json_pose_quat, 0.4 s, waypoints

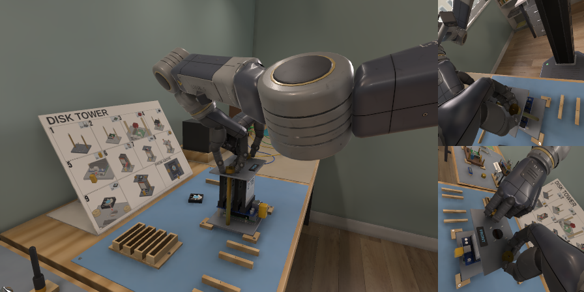R 544 -63 161, -1 0 -100, 71 70 0, 16, tips 15 31 124, 23 61 125, 7 61 125, -10 43 56, -22 42 51. L 546 52 160, -1 0 -100, 69 72 0, 14, tips 15 -32 124, 24 -63 126, 5 -58 124, -10 -43 56, -22 -42 51. Base. Camera 339 552 362, 41 -87 -27, -90 -43 2
{"right": {"position": [0.544, -0.063, 0.161], "rotation": [0.003, -0.387, -0.922, 0.000], "gripper": 0.016, "thumb": [0.015, 0.031, 0.124], "index": [0.023, 0.061, 0.125], "middle": [0.007, 0.061, 0.125], "ring": [-0.010, 0.043, 0.056], "little": [-0.022, 0.042, 0.051]}, "left": {"position": [0.546, 0.052, 0.160], "rotation": [0.003, -0.374, -0.928, 0.001], "gripper": 0.014, "thumb": [0.015, -0.032, 0.124], "index": [0.024, -0.063, 0.126], "middle": [0.005, -0.058, 0.124], "ring": [-0.010, -0.043, 0.056], "little": [-0.022, -0.042, 0.051]}, "base": [0.000, 0.000, 0.000]}

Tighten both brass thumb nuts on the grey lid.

{"right": {"rotation": [0.002, -0.388, -0.922, 0.001], "gripper": 0.017, "thumb": [0.015, 0.030, 0.124], "index": [0.023, 0.063, 0.125], "middle": [0.006, 0.062, 0.125], "little": [-0.021, 0.042, 0.051]}, "left": {"position": [0.545, 0.054, 0.160], "rotation": [0.003, -0.375, -0.927, 0.001], "gripper": 0.015, "thumb": [0.015, -0.031, 0.124], "index": [0.025, -0.064, 0.126], "middle": [0.005, -0.059, 0.124], "ring": [-0.011, -0.043, 0.056], "little": [-0.021, -0.041, 0.051]}}
